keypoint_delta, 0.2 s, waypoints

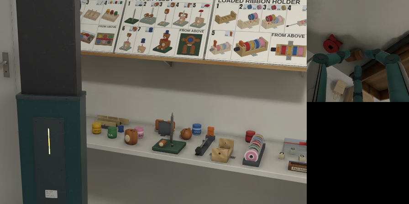R -455 603 2059, -14 98 12, -18 10 -98, 39, tips 0 -29 152, 23 14 153, -25 14 152. Base. Camera 641, 1 24 97, 100 -2 0

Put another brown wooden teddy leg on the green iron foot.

R500513500499501492501499508t500504500i495497500m504498500 B500500500
